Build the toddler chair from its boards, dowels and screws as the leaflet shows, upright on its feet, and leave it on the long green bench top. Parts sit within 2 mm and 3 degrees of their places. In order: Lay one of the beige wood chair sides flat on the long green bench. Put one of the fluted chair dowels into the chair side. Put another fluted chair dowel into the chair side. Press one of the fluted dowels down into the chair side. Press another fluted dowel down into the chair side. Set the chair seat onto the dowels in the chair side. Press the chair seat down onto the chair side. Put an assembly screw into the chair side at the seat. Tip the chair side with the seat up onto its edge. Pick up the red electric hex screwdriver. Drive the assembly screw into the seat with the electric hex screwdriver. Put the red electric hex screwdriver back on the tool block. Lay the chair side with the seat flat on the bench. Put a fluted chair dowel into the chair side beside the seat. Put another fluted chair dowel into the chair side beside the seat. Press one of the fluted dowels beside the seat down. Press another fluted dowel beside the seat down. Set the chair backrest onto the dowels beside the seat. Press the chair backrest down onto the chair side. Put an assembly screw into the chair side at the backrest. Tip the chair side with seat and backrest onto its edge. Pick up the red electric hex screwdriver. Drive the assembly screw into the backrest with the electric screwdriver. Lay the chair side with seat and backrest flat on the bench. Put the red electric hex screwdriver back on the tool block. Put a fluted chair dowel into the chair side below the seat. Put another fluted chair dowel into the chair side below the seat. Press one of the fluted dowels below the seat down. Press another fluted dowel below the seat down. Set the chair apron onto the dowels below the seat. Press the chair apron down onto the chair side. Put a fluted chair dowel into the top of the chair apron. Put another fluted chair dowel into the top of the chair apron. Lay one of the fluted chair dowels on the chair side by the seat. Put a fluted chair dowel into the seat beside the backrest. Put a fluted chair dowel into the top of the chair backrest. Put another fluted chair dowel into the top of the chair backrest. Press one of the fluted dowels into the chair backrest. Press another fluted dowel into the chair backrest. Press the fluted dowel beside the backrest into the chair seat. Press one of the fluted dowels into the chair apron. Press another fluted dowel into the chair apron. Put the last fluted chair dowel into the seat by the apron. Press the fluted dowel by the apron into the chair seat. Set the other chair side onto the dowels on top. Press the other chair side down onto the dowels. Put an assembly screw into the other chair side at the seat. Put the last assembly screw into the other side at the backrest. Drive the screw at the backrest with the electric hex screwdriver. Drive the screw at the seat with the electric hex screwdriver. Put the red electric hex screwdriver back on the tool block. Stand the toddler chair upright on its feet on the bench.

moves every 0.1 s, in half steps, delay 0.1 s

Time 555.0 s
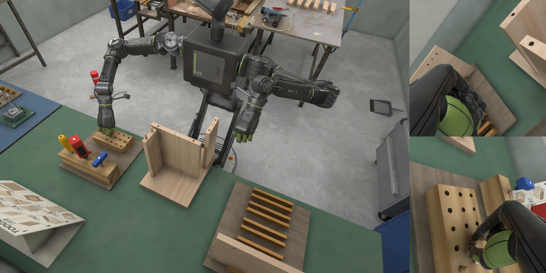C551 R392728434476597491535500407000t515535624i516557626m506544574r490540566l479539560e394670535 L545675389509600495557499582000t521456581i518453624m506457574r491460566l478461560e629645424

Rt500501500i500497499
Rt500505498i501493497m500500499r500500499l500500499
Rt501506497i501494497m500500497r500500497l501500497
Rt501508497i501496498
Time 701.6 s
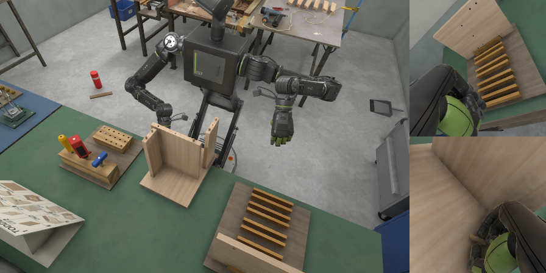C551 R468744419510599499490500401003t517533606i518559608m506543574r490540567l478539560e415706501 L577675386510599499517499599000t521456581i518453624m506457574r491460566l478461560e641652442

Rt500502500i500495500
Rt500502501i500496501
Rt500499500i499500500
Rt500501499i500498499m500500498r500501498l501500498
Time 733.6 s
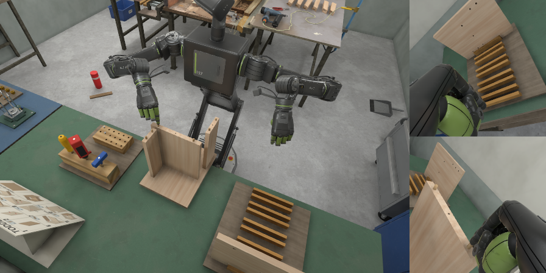C551 R462669403518593468524465410000t521544580i517550625m506544575r490540566l478539560e400669489 L577675386510599499517500599000t521456581i518453624m506457574r491460566l478461560e641652442

Ri500497499
Ri500501500
hold
Ri500501500
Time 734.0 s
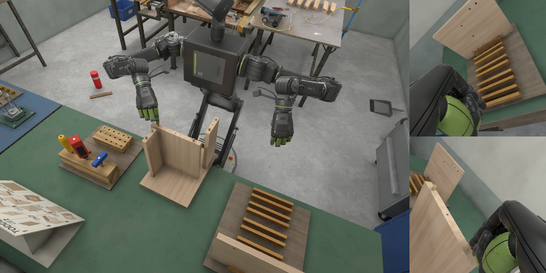C551 R462669402518593468524464410000t521544580i517547624m506544575r490540566l478539560e401669488 L577675385510599499517499599000t521456581i518453624m506457574r491460566l478461560e641652442

R499484502i499503501
R502456501i499504501
R502450501i500499500
R501472503i500499500
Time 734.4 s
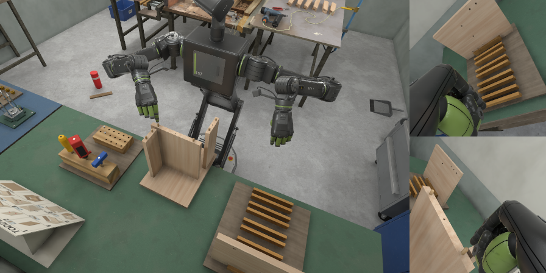C551 R462664402518593468524465410000t521544580i517550625m506544575r490540566l478539560e401667487 L577675385510599499517499599000t521456581i518453624m506457574r491460566l478461560e641652442

hold
Ri500499500
R499498504
R499514504502500501500
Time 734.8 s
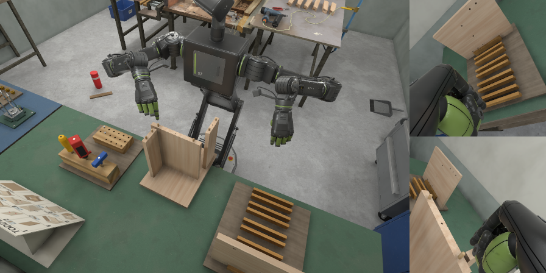C551 R462662402518593468524465410000t521544580i517549625m506544575r490540566l478539560e401665486 L577675386510599499517499599000t521456581i518453624m506457574r491460566l478461560e641652442

R498538506504500501500
R498546506504500500500
R498540506
R499532504
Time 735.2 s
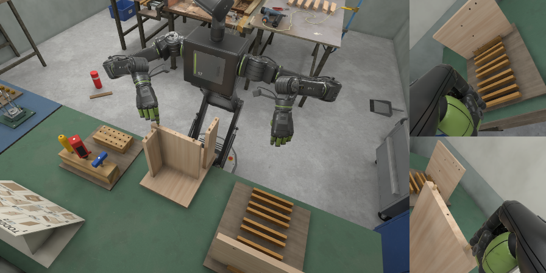C551 R462669403518594471524467409000t521544580i517548625m506544575r490540566l478539560e401668487 L577675386510599499517499599000t521456581i518453624m506457574r491460566l478461560e641652442

R499542504
R499546502
R497546501
hold
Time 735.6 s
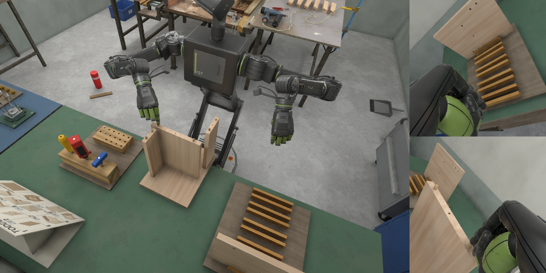C551 R462670403519593468524464410000t521544580i517550625m506544575r490540566l478539560e401670489 L577675386510599499517500599000t521456581i518453624m506457574r491460566l478461560e641652442

Ri501496499
Ri501495499
R499526497i501495498
R499498497i501495498
R499472497
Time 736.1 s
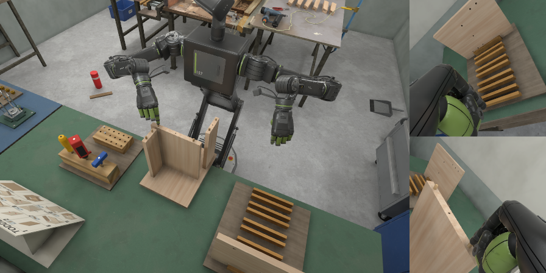C551 R462670403518593468524464410000t521544580i517550625m506544575r490540566l478539560e401670489 L577675386510599499517500599000t521456581i518453624m506457574r491460566l478461560e641652442

R498446499i500497499
R499446504i500499500
R500472506i500501500
Ri500502501
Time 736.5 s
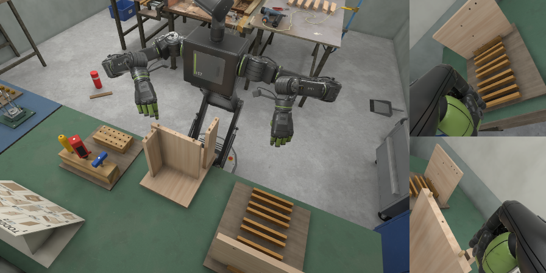C551 R462662402518594471524467409000t521544580i518544623m506544575r490540566l478539560e401665485 L577675385510599499517499599000t521456581i518453624m506457574r491460566l478461560e641652442

Ri499504501
hold
hold
R499454502i500499500 L500498506
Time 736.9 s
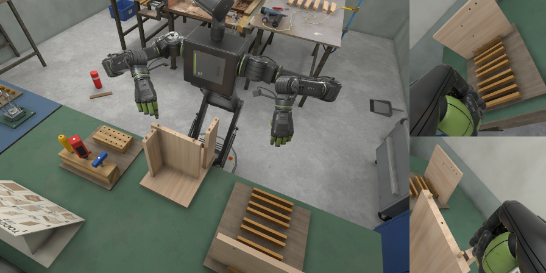C551 R462661403518594471524467409000t521544580i517547624m506544575r490540566l478539560e401664485 L577675386510599499517499599000t521456581i518453624m506457574r491460566l478461560e641652442

R499418504i500498500 L503498510
R500436504i500499500
R500478504i500501500
hold
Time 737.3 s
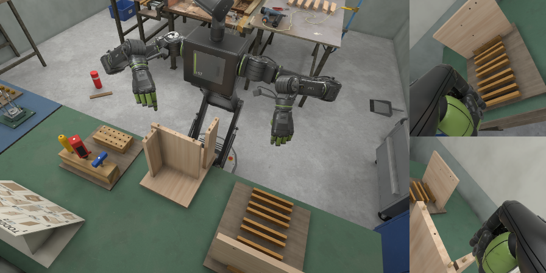C551 R462650403518594471524467409000t521544580i517546624m506544575r490540566l478539560e403658482 L577675386510599499517499599000t521456581i518453624m506457574r491460566l478461560e641652443

L497498503
Ri500502501
Ri500502501
Rt500501502i499505501
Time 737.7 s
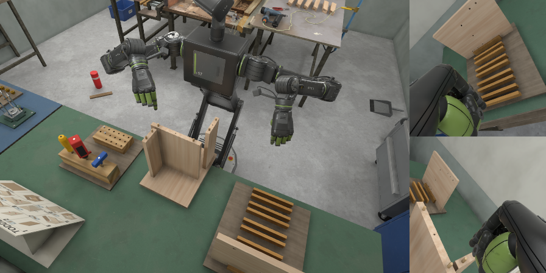C551 R462650403518594471524467409000t521544580i518546624m506544575r490540566l478539560e403658481 L577675386510599499517499599000t521456581i518453624m506457574r491460566l478461560e641652443

Rt499498518i499518504m499501511
Rt497481538i500534505m498510532
Rt495458540i504549501m499539546l501500500
Rt496449523i505541497m501559536
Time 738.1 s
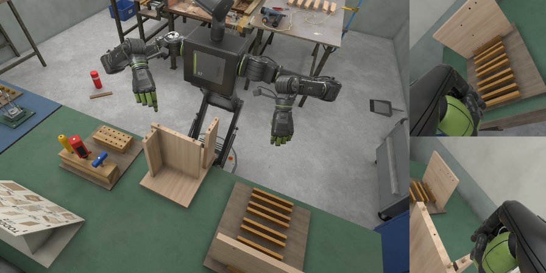C551 R462650403518594471524467409000t520541601i517563628m505545590r490540566l478539560e403658481 L577675386510599499517499599000t521456581i518453624m506457574r491460566l478461560e641652443

Rt498465506i506527495m502545517
Rt499482498m502526502
hold
hold
